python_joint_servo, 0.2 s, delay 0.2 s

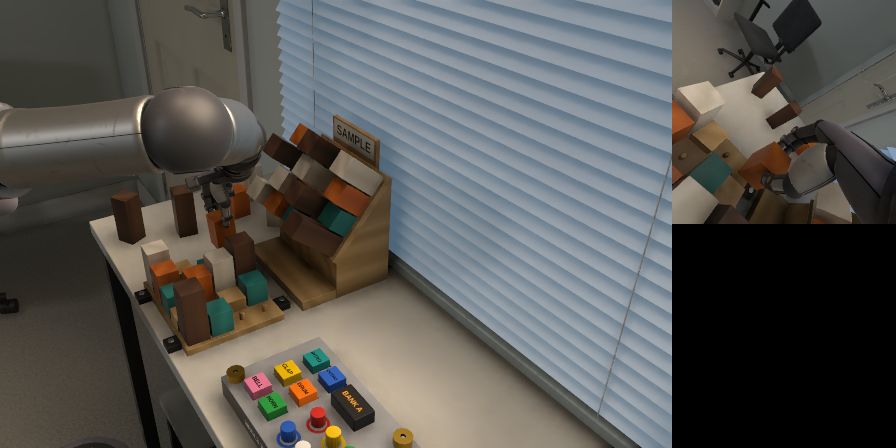R joints 110 49 53 113 -56 -35 -50, 419 -43 832, 1 0 -100, 3 100 0, 31, tips 12 17 104, 20 60 106, 6 61 105, -8 36 47. Torso joints 707. Base. Camera 49 -951 1390, 48 71 -51, 83 -56 0
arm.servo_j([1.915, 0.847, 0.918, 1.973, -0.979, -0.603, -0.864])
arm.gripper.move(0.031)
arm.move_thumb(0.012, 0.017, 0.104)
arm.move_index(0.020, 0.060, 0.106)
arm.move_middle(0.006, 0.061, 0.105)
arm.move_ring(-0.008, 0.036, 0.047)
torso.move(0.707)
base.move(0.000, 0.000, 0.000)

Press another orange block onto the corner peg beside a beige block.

arm.servo_j([1.890, 0.844, 0.935, 1.954, -0.949, -0.615, -0.887])
arm.gripper.move(0.016)
arm.move_thumb(0.014, 0.033, 0.100)
arm.move_index(0.019, 0.052, 0.104)
arm.move_middle(0.005, 0.053, 0.103)
arm.move_ring(-0.008, 0.036, 0.046)
